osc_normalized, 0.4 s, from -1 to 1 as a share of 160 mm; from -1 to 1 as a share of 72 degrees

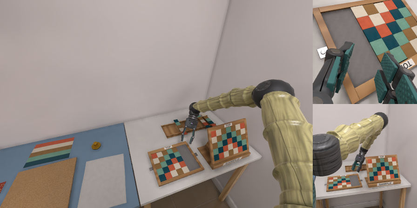R 745 -239 86, -61 32 -73, 40 91 6, 45. Base. Camera 139 -5 802, 83 -3 -56, -4 -100 0

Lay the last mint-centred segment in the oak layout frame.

[0.433, -0.285, -0.006, -0.049, -0.035, -0.438, 0.20, 0.000, 0.000, 0.000]
